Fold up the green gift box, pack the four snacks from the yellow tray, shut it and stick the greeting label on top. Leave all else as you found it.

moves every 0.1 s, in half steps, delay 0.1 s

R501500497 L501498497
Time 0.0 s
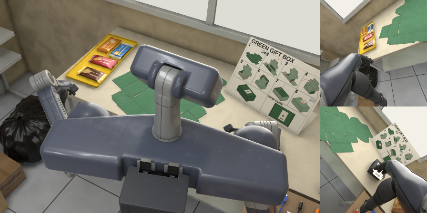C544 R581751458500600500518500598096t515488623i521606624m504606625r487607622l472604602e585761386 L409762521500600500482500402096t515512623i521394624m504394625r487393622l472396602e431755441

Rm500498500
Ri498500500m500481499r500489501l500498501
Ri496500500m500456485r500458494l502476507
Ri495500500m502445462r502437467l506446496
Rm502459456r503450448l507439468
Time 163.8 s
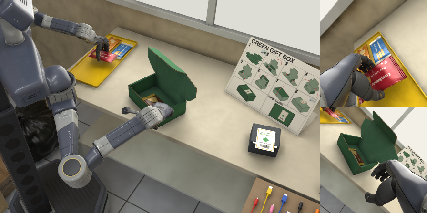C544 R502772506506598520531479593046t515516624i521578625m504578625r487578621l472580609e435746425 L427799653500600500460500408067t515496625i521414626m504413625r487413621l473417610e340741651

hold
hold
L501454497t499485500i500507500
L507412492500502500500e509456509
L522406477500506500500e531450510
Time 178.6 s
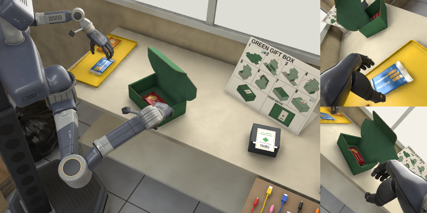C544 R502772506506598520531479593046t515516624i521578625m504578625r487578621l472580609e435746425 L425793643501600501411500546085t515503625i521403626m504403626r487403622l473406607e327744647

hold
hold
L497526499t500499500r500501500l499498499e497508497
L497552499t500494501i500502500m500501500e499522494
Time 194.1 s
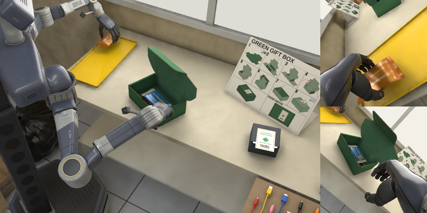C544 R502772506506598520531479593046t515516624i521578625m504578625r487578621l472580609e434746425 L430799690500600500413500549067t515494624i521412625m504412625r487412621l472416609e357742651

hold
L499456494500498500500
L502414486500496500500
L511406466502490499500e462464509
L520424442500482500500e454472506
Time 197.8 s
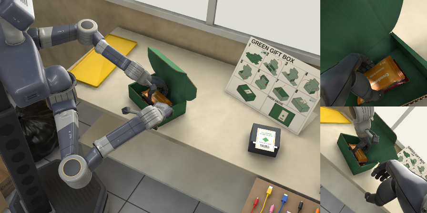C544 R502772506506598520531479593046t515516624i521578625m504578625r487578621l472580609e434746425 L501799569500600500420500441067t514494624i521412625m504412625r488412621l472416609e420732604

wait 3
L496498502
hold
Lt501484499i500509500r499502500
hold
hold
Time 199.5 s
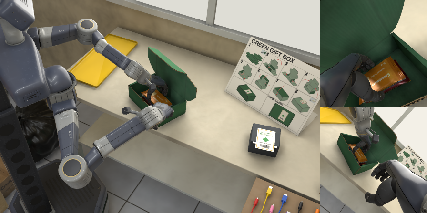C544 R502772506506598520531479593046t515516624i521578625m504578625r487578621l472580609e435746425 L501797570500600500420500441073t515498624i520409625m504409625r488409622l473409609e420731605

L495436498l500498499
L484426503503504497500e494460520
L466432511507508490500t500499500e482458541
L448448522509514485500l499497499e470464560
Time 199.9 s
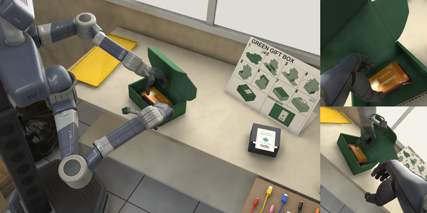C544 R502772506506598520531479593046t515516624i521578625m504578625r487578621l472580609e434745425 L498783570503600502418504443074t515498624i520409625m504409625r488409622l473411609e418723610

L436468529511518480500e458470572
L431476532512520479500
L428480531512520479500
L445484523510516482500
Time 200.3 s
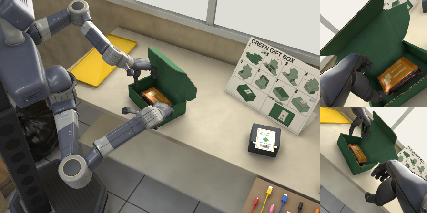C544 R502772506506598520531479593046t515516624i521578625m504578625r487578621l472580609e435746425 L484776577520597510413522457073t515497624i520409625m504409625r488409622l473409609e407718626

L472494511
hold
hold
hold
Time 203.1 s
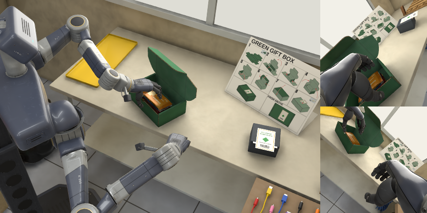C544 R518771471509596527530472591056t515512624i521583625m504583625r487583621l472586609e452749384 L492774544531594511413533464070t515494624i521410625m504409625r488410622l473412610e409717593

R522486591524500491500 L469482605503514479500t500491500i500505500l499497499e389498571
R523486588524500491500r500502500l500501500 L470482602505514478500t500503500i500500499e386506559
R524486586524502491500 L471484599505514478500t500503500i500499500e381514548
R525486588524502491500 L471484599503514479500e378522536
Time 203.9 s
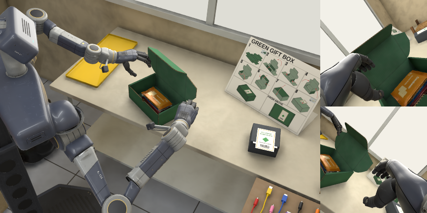C544 R530765512519578559525438574067t515505624i521588625m504588625r487589621l472589609e471762402 L481766588561579508422561485067t515494625i521412625m504412625r488411622l473412609e358725610

R527492587523502492500 L473486600505514478500
R529492583520502491500 L477486599503514479500
R533494577516500492500 L487488596504512480500
R541498569513500494500e533516571 L509492586504510485500
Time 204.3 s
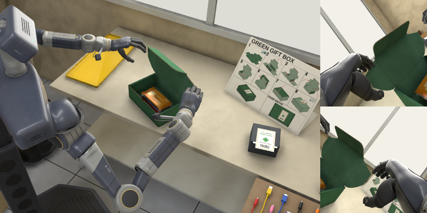C544 R537763531523568570521427564067t515505624i521588625m504588625r487589621l472589609e478769418 L477763610573568504432573495067t515494625i521412625m504412625r488411622l473412609e344741606

R544500563509500496500e534506568 L534498575501508488500
R550504556e534498568 L556502556
R551506554502502499500e531494567 L566504542
R552504551e530490570 L569504536501500497500
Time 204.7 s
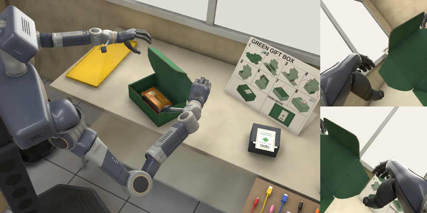C544 R548764545524565572520424562067t515505624i521588625m504588625r487589621l472589609e485769432 L488764624576565501435576498067t515494625i521412625m504412625r488411622l473412609e357747607

R548504546e525488568 L565504532
R528502527e516490543 L539504517
R508498507 L511500504
L497496497
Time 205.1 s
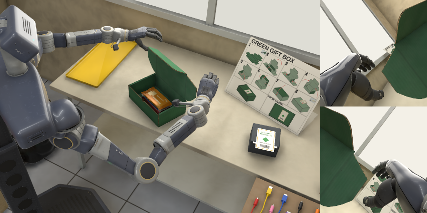C544 R555765552524565572521424561067t515505624i521588625m504588625r487589621l472589609e488767441 L497765629577564501436577498067t515494625i521412625m504412625r488411622l473412609e367748606

hold
hold
hold
L502500499
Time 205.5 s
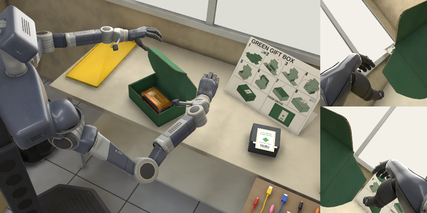C544 R554765551525565572520424561067t515505624i521588625m504588625r487589621l472589609e488767441 L497765629577564502436577498067t515494625i521412625m504412625r488411622l473412609e367748606

L501498497
hold
hold
hold
R488498508 L505500487
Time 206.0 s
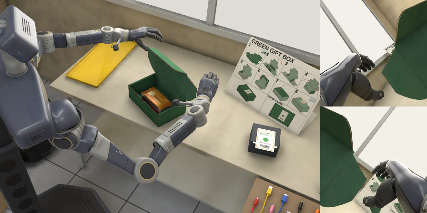C544 R554765551525564572521424561067t515505624i521588625m504588625r487589621l472589609e488767441 L497765629577564502436577498067t515494625i521412625m504412625r488411622l473412609e367748606

R479498516 L511500475
R474498521 L514498469
R475498518 L511498471
R473498508 L500498471
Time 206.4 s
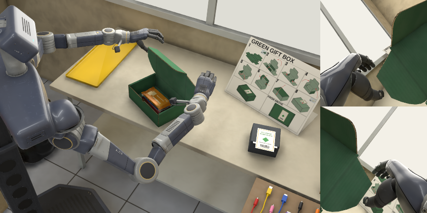C544 R550765555525565572521424561067t515505624i521588625m504588625r487589621l472589609e488767442 L500765624577564502436577498067t515494625i521412625m504412625r488411622l473412609e369749606

R473498495 L487500475
R469500490498500501500 L479500474500500504500
R465500492493500503500e511474471 L481502469500500509500
R458502499484498508500e533430461 L485502458499502518500t503500500
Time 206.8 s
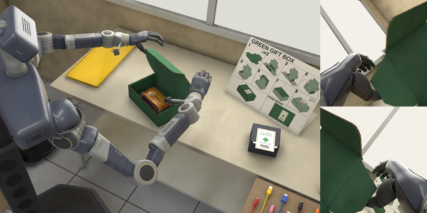C544 R545765554525566571521425562068t513504624i521588625m504588625r487589621l472589609e488766436 L497765619575566502434575498068t512495624i521412625m504412625r488411622l473412609e365746607

R451506503476500509500t504502501e544394462 L486506451498502525500t504499500
R465508501481500507500t505503501e530420480 L491504467498500519500t505498501
Re513466499 L498502481t506497501
Rt505503501
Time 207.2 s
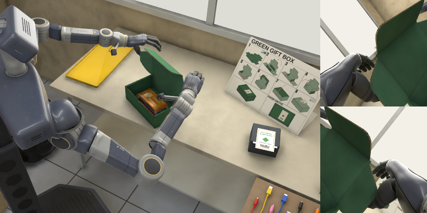C544 R538767553521575562523434572068t514504624i521588625m504588625r487589621l472589609e494751430 L494767613566575501425566498069t513496624i521412625m504412625r488411622l473412609e365732610

Rt504503501 Lt504497500
R497500503500502500500
Lt503498500
hold
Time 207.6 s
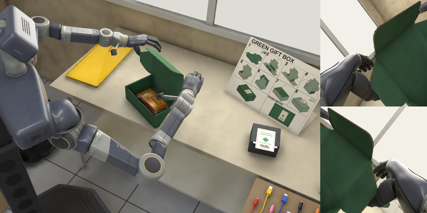C544 R538767553521576562524435572066t516506625i521588625m504588625r487589621l472589609e494750430 L494767612566575501425566498067t516494624i521412625m504412625r488411622l473412609e365732610

hold
R482490508495502503500t502501500 L502490481501500506500
R465482514489502505500 L502482466501500511500t501499501
R458476515488502503500t501501500 L501476458501500513500
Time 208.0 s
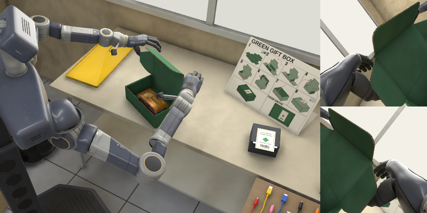C544 R535766554520578560525437574066t516506625i521588625m504588625r487589621l472589609e497740430 L495766610563577501423563499067t517494624i521412625m504412625r488411622l473411609e366725610

R460476514488502503500 L501476458501500513500
R463486524 L509486456t500499500
R467500528502502499500t500501499 L516500458499498498500
R473510517512500497500 L506512469498500490500
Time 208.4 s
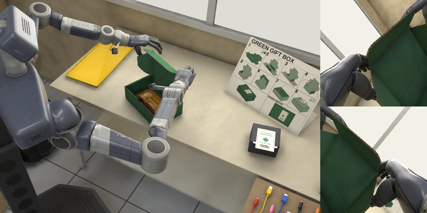C544 R527763558519582555526442577068t513504624i521588625m504588625r487589621l472589609e498736433 L496763602558581501419558499069t513495625i521412625m504412625r488411622l473411609e371715609

R478516499517500494500t504503500 L492516477499502483500
R484518490519500493500t505502501 L484518485499500478500t506497500
R483518488521500493500t506502501 L483518486498500477500t507497500
R485518487521500493500 L483518488499500478500
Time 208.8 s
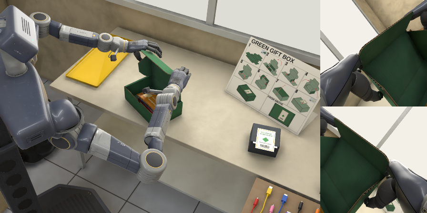C544 R524766558522574564523432570067t513505624i521588625m504588625r487589621l472589609e493753429 L494766598568574501426568499067t512494624i521412625m504412625r488411622l473411609e363737609

R487520486521500493500t506502500 L484518490499500478500t507499501
R488520488522500494500t506501500 L487518491500500476500t507500501
R485522487520500495500 L484522490499500478500
R476530480514502496500t505500501 L474528481500500485500t506500500
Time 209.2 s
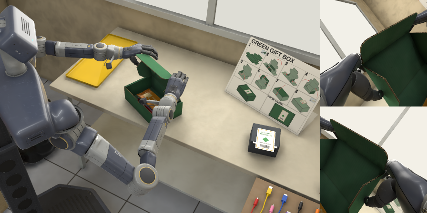C544 R521768555525562574520421559066t515507624i521588625m504588625r487589621l472589609e485764426 L491769597579562501438579499067t515494624i521412625m504412625r488411622l473411609e357762600

R464536475507502497500 L463534473500500491500
R456538472504500498500t504500501 L457536469
R455540470 L456540467
R456538472t503500500 L458538466
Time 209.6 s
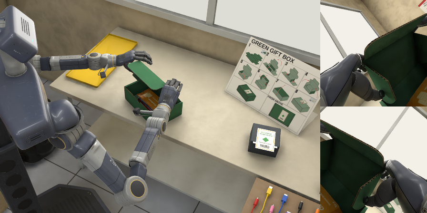C544 R513775549527557577518418554067t516506625i521589625m504588625r487589621l472589609e475774420 L483775591582557502443582500068t517494624i521411625m504412625r488411622l473411609e348774590

R460534474 L462534471t502499500i500501500
R475520483i500499501 L476520480
Rt502500500 Lt501499500i501501500
Rt501500500 Lt500500501
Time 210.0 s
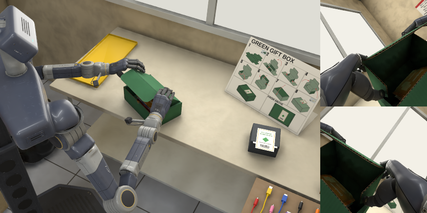C544 R507781545527557577518418554067t517506625i521588626m504588625r487589621l472589609e469777416 L477781586582557502443582499067t518494624i521412625m504412625r488411622l473411609e343779584

hold
Rt499504500m500499500r500495500l500496500 L497500499t499500500i500501500
Rt499510500i500497500m500497500l500496500 L490500498t499499500
Rt499516499i500494499m500495499l500498500 L485502496498498501500t499497500i499503500m500501500r500507500l500505500
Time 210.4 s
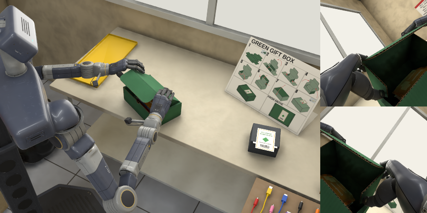C544 R507781545527558577519418555066t516506625i521588626m504587625r487586621l473586610e470776416 L477781586582558501442582499067t516495625i522412625m504412625r488411622l473411609e342778584

Rt500512500i500495500m500497500l499502499 L482502495499498503500t500491500i499506500m500503500l500505500
R498498496t501508500i500495500m500495500r500496500l499499498 L483502497501498502500t501489500i499507500m500504500l500503499
R502492490t501504500i500496500m500495500r500493500l499496498 L488506497t501494500i500503500m500502500
R505484482t501502500m500495500r500493500l500495498 L495512498t501496500i500505500m500504500r500505500l499503498
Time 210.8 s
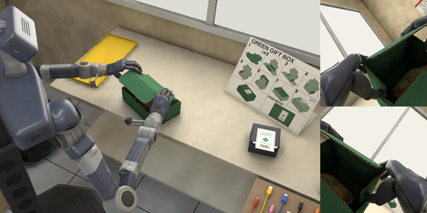C544 R507781544527558577519418555049t515517625i521582626m504582625r487582621l473581611e470776415 L473782586581559502441581498058t515488625i521415625m504415625r488417622l473417611e339778583

R508482479t500493500i500502500m500502500r500503500l500505499 L497516499t501499500
R508482479t501485500i500508500m500509500r500511500l500512500 L500516500t501501500i500504500m500502500
R510482478t500488500 L500518500t501503500
R506480480498502501500 L500520500i500504500m500499500
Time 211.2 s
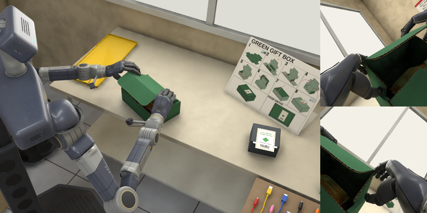C544 R509777540527558577518418554061t515508625i521585626m504585625r487585622l473589609e472770411 L473784585581558502442581498054t515485625i521414625m504418625r488422622l472420609e339780581

R489464485487506506500 Lt501507500i500504500
R472446491476510511500
R461438492471512513500e494532531 L503514503
R461438492469514514500e525510541
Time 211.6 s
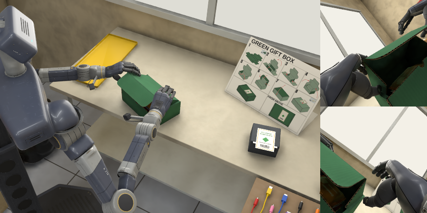C544 R505768537527568568526426563067t515505625i521588625m504588625r487589621l473589609e469774413 L472785585581558502442581498051t514481624i521413625m504417625r488422622l472420609e339780580

R464444494469514514500e557480548
R465452501469514514500 Lt500511501
R468468517470514516500
R470484536471514518500
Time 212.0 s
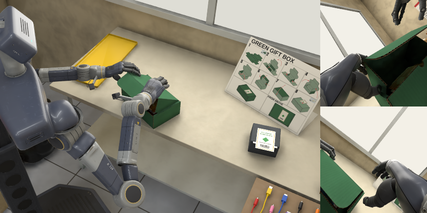C544 R497757535525584548540446574067t515505625i521588625m504588625r487589621l473589609e484766426 L472785585581558502442581498051t515481624i521413625m504417625r488422622l472420609e339780581

R472498548472514520500 Li500505500
R471504553472514520500
R472506555473514519500
R472506555473514519500e524442606
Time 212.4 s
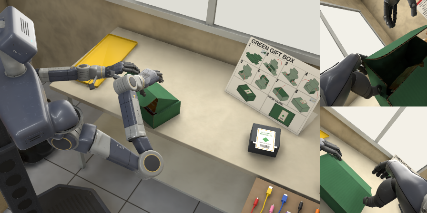C544 R491757545516595527554469578067t515505625i521588625m504588625r487589621l473589609e496754450 L472785585581559502442581498050t515481624i521413625m504417625r488422622l472420609e339780581

R472506555473514519500e513440604
R472506555473512519500e500448601
R472508555473512519500e488462598
R472514555475512518500e480472591
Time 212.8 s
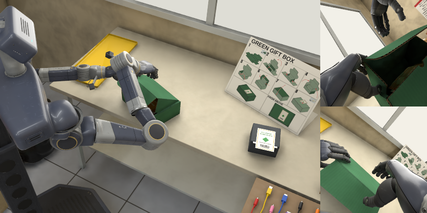C544 R484759556503600506565494576067t515505625i521588625m504588625r487589621l473589609e496743472 L472785585581558502442581498050t515480624i521413625m504417625r488422622l472420609e339780581

R476528544485508511500
R482538528
R491526513500500500500
R496510502500500500500 L504512500
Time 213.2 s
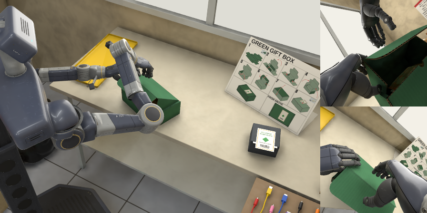C544 R478765564496600496568506573067t515505625i521588625m504588625r487589621l473589609e493743481 L472785585581558502442581498050t515480624i521413625m504417625r488422622l472420609e339780581

hold
hold
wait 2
R502500499
R504500498
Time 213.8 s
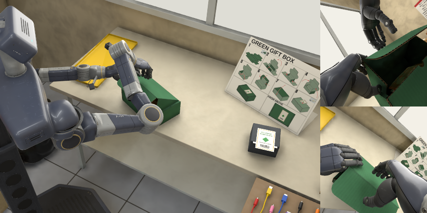C544 R478766565496600496568506573067t515505625i521588625m504588625r487589621l473589609e493743481 L472785585581558502442581498050t515480624i521413625m504417625r488422622l472420609e339780581

hold
hold
hold
R497510499506498495500
R495520498512494488500
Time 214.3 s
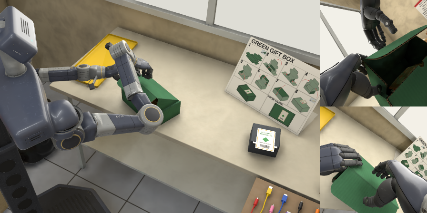C544 R479766565497600497568505573067t515505625i521588625m504588625r487589621l473589609e493744480 L472785585581558502442581498050t515480624i521413625m504417625r488422622l472420609e339780581

R492526497516494486500
R495526498516496486500
R500524500518496483500
R505524502522498481500e501524469
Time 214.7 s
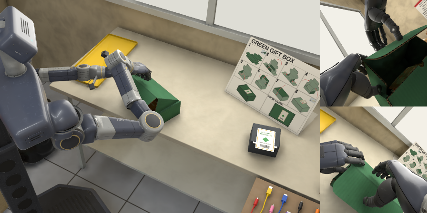C544 R478771565507599508565489575068t515505625i521588625m504588625r487589621l473589609e493750474 L472785585581558502442581498050t515480624i521413625m504417625r488422622l472420609e339780581

R509524505517500485500t500501500
R513522509511500491500t500502500
R517520514
R520518515500500500500t500504500 Lt501512500
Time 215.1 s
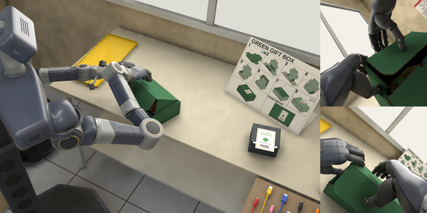C544 R480776567517597519563475574070t515503624i521588625m504588625r487589621l473589609e493754471 L472785585581559502441581499049t514480624i521415625m504417625r488422622l472420609e339780581

R520516515495500504500
R518514511494500505500t500506500
R512510508t500507500
hold
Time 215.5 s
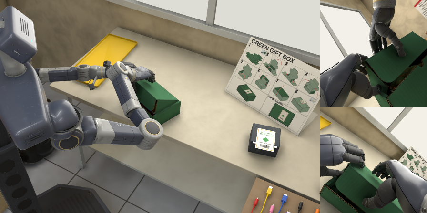C544 R483779570514598516563479574071t515502624i521588625m504588625r487589621l473589609e492753472 L472785585581559502441581498048t515480624i521416625m504417625r488422622l472420609e339780581

Rt500508501
Rt500508501
R502502499
R500510496506502495500t499509500
R497516493511502491500
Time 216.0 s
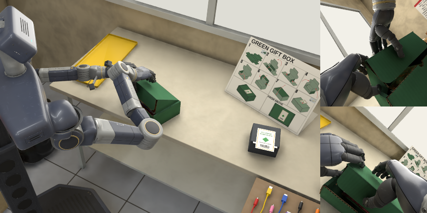C544 R484779570514598516563478574069t515504624i521588625m504588625r487589621l473589609e492754471 L472785585581559502441581498048t515480624i521416625m504417625r488422622l472420609e339780581

R493520490512500488500t500508500
R491518489514500487500 Li500501500
R489516490511500491500t500505501e496516482
R490516492t500503501
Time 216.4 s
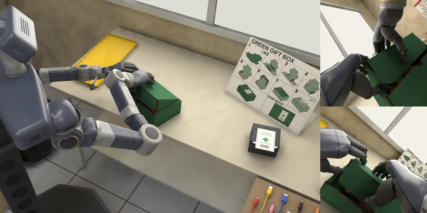C544 R482783568522594525562466571065t515509624i521590625m504589625r487589621l473589609e491759467 L473785585581559502441581498047t515479623i521417625m504417625r488422622l472420609e339780581

R497512499491500509500 Lt500511501r500495500l500494500
R502510504478500519500t500501500i500497500 Lt500519501i500495501m500495500r500489500l500490500
R503514505473500523500i500496500 Lt501522501
R502520504475500522500m500497501 Lt501525500i500496500
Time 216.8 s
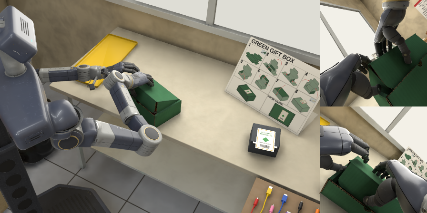C544 R482784568516597517564477573068t515506625i521589625m504590625r487589621l473589609e491757471 L473785585581558502442581499050t514480624i521414626m504414625r488414622l472412609e339780580

R500516500483500515500i501497501 Lt501527499l500499500
Lt502529498
R499512498495500504500m501497501 Lt502531497
Lt503533497
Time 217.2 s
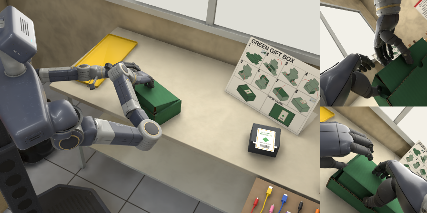C544 R481785568509599510565487575068t515505625i521588626m504589625r487589621l473589609e491755473 L473784585581558502442581499055t514482624i521412625m504412625r488411622l472410609e339780581

Lt503535496
Ri500499500 Lt504537495
Rm500497501 Lt504538493
Lt505537493
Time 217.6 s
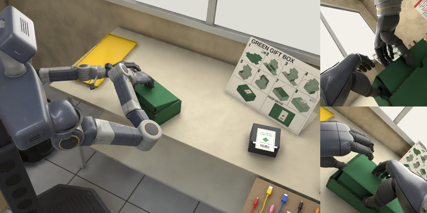C544 R481785568509599510565487575067t515505625i521587626m504589625r487589621l473589609e491756472 L473784585581558502442581499057t514484625i521412625m504412625r488411622l472410609e339780581

L495512504499496503500t505535494
L487500506499492503500t506532495
Rt499505500m500497501 L483488506498490501500t506527495
Rt499506500i500500499 L482484508498490501500t504522495
